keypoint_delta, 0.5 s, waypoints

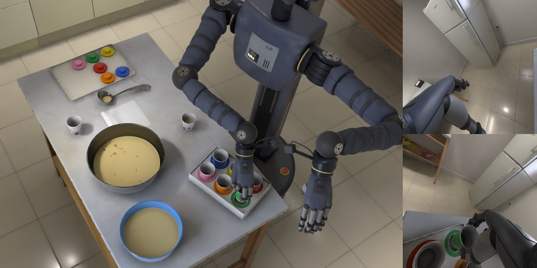R 259 1415 807, 0 100 0, 2 0 -100, 46, tips 15 15 124, 24 77 125, 6 76 125, -10 41 59, -22 41 54. L 389 1184 613, 0 100 0, 17 0 99, 96, tips 15 12 123, 21 -106 124, 4 -106 125, -13 -107 122, -28 -104 102. Base. Camera 1522, 6 80 59, 100 -8 0

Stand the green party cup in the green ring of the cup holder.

R498517500501500485500500514t500505500i500499500m500496499r500500500l501499500 L500500500 B500500500
